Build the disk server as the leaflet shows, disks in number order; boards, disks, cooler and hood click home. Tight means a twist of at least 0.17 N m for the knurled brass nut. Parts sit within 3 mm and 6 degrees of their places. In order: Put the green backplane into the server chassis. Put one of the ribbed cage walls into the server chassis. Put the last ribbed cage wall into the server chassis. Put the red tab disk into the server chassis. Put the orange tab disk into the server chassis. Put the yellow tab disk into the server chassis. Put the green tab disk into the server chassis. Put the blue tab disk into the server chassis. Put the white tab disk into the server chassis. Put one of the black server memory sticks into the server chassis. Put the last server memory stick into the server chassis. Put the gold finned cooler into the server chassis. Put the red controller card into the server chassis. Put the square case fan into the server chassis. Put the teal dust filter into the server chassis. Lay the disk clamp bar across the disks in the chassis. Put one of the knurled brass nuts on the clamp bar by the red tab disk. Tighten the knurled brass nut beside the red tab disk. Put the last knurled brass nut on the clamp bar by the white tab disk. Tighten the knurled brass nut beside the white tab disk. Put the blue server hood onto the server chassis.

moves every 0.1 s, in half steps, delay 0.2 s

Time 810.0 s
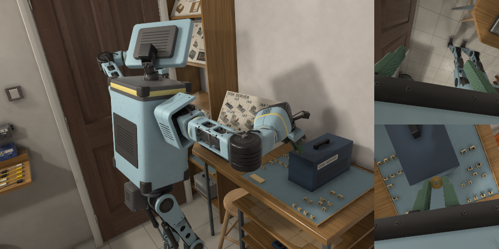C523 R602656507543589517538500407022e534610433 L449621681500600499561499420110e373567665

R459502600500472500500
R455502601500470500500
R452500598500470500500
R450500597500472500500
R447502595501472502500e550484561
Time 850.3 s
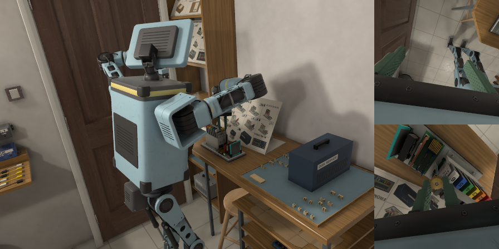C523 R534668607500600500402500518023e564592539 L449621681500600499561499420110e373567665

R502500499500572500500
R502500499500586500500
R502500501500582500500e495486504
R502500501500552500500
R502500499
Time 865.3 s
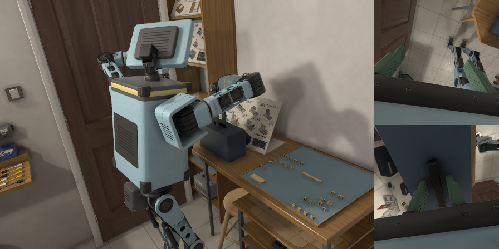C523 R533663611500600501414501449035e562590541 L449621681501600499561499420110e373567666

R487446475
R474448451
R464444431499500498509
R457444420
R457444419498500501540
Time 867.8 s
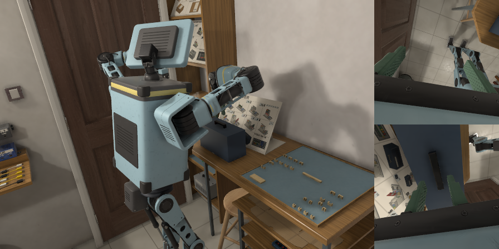C523 R532650611500600500414500449039e561584541 L449621681501600500560499420110e373567665

R498552499
R498548499
R500540500
R500528500
R500516500
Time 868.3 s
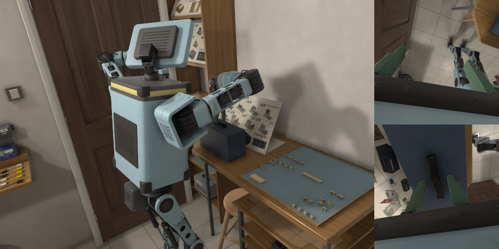C523 R532661611500600500414500449039e561589542 L449621681500600499561499420110e373567665

hold
hold
R500498500500500500460
hold
hold
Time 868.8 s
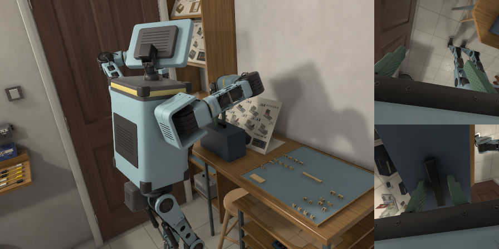C523 R532664611500600500414500449038e561590543 L449621681501600499561499420110e373567665

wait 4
R500496500
R500494500
R500490500
R500486500
R500482500
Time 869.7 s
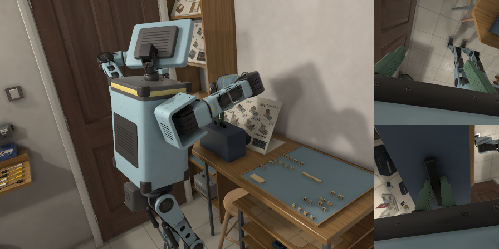C523 R532664611500600500414500449015e561590543 L449621682500600499561499420110e373567665

R500480500
hold
R499500498
R500498500
hold
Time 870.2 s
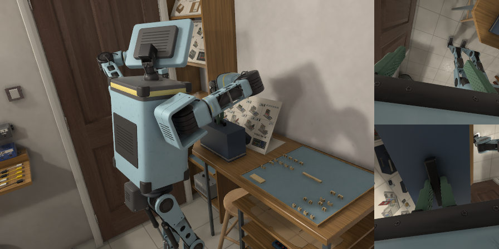C523 R532661611500600501414500449015e561589542 L449621681501600499560499420110e373567665

hold
hold
R500484500
R500468500
R500454500
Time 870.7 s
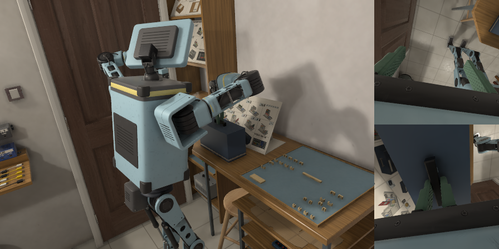C523 R532661611500600500414500449015e561589542 L449621681500600499561499420110e373567665

R499448498
R500440500
R500434500
R501432502
R502432501
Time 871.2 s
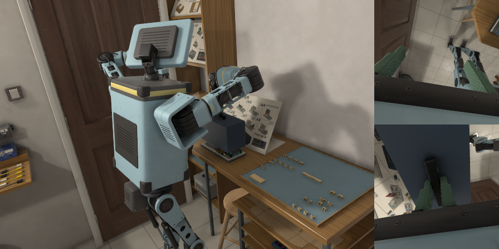C523 R532647611500600500414500449015e560582540 L449621681501600499561499420110e373567665

R500432500499500498500e488464495
R500432500e486462495
R500436500e488468495
R500444500500502500500e490476494
R500466500500512500500e493486498
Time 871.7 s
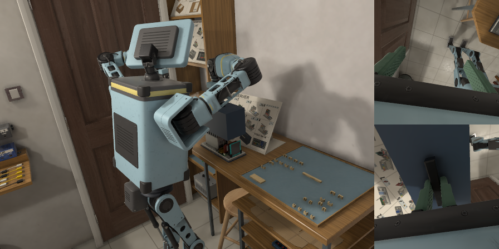C523 R532630611501600500414500449015e558574539 L449621681500600499561499420110e373567666

R501488502502524499500e495488497
R500500500500538500500e495490497
R500498500500550500500
R500496500500564500500
R499502498500576500500
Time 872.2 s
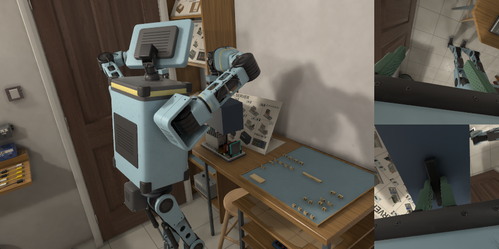C523 R532623611500600500406500465015e556570538 L449621681500600499561499420110e373567666

R500498500500586500500e488474493
R500498500500592500500
R500498500500596500500
R500498500499598498500
R500498500499598498500
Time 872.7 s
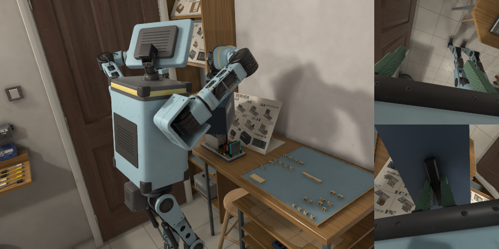C523 R532623611500600500412500547015e552564537 L449621681500600499561499420110e373567665

R499498498500598500500e479470498
R499498498502598499500
R500498500500598500500
R500496500500598500500
R500498500499596498500
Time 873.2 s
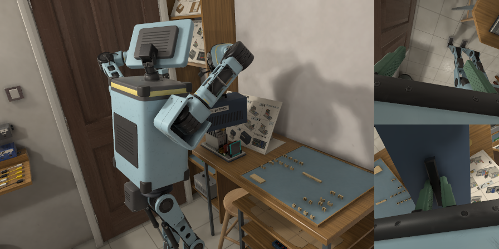C523 R532623611501600501487500599015e547556537 L449621681500600499561499420110e373567665

R500498500499588498500
R500498500500580500500e473474501
R500498500502570499500
R500498500500558500500
R499498498500542500500
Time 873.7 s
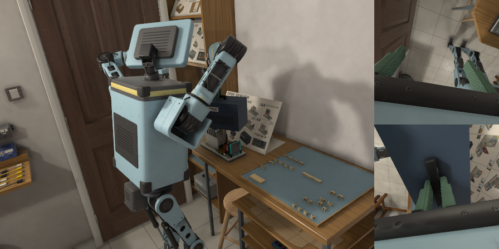C523 R532623611500600500566499575015e540549537 L449621681501600499561499420110e373567665

R500496500500530500500
R500498500500516500500
hold
hold
R499498498500500500500
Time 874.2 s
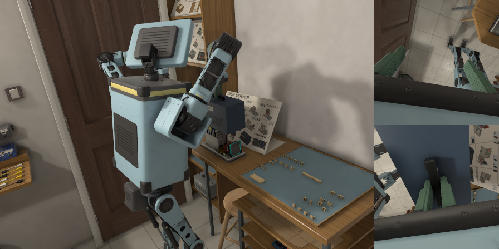C523 R532623611500600501586499552015e537548537 L449621681500600499561499420110e373567665

hold
R500500500
R501512502500502500500
R499530502
R498552501
R498568501498500499500
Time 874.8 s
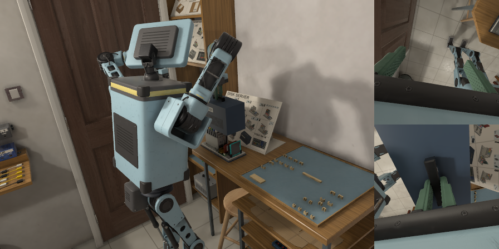C523 R532625611500600501586499551015e537548538 L449621681501600499561499420110e373567665

R500574500
R499574498
R499574498
R498572499
R498566499
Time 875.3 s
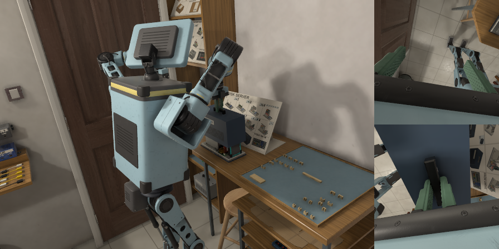C523 R532647612501600500586499551015e540555545 L449621681500600499561499420110e373567665

R500556500
R500538500501500502500
R499524498
R499518498
R498518499
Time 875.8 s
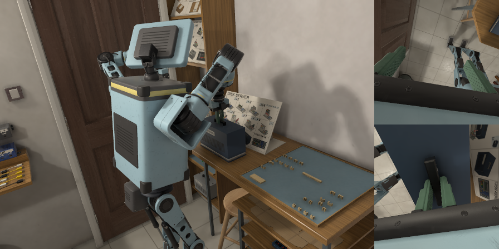C523 R532661611500600500586500551015e541561550 L449621681501600499561499420110e373567665

R498516501
R500512500
R500518500
R500524500
hold
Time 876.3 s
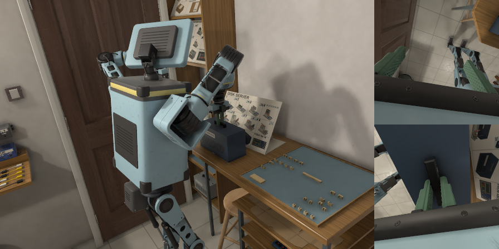C523 R532663611501600500586499551015e541562551 L449621681501600499560499420110e373567665

hold
R498512501
R498502501
R498496501
R498490501
hold
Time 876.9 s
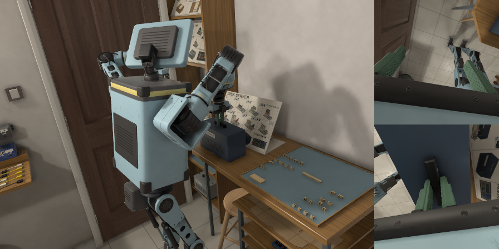C523 R532663611501600500586499551015e541562551 L449621681500600499561499420110e373567666

hold
hold
hold
R498494501
R498498501500500500520
hold
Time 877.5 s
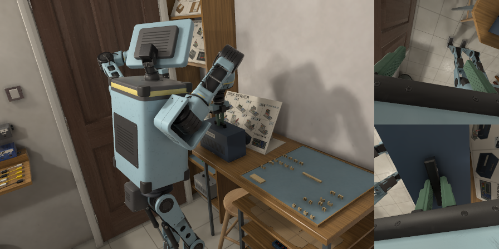C523 R532663611501600500586499551015e541562551 L449621681501600500561499420110e373567665

R499504498
hold
R501498498
R499478498
R499458498
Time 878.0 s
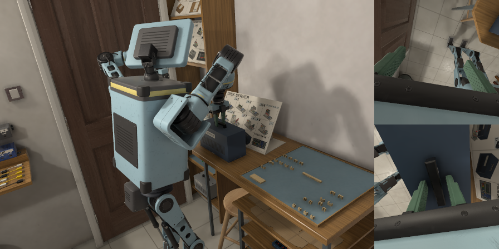C523 R532663612501600500586499551035e541562551 L449621681500600499561499420110e373567665

R495448489
R487448475
R474446451
R462444432498500501509
R457442420
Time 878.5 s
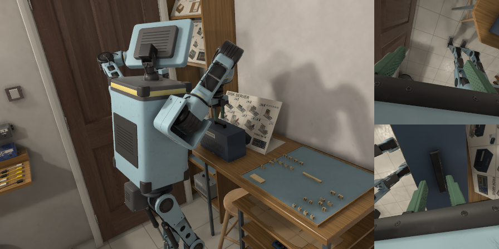C523 R529651607501600500586499551035e540553542 L449621681500600499561499420110e373567665

R455444421500500500540
R462452430500502500535
R470462444
R483478467498500501500
hold
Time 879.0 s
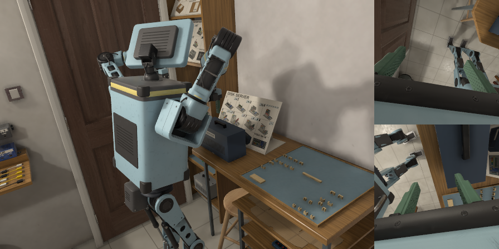C523 R519637589501600501586499551073e536541526 L449621681501600499561499420110e373567665

hold
hold
hold
hold
hold
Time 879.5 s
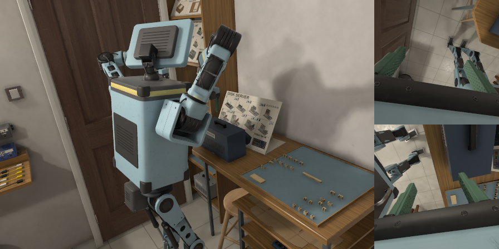C523 R517635585501600500586499551079e535539522 L449621681500600499561499420110e373567665

R500500500
hold
hold
hold
hold
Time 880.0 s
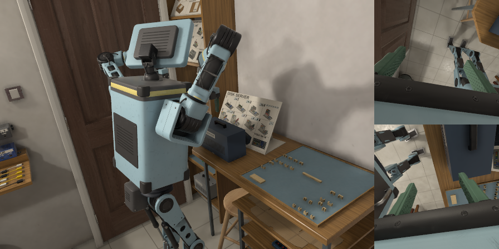C523 R517635585501600500586499551079e535539522 L449621681501600499561499420110e373567665

hold
hold
hold
hold
hold
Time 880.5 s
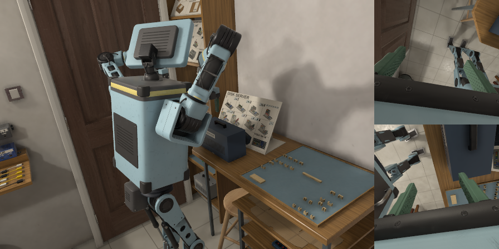C523 R517635585501600500586499551079e535539522 L449621681501600499561499420110e373567665

done
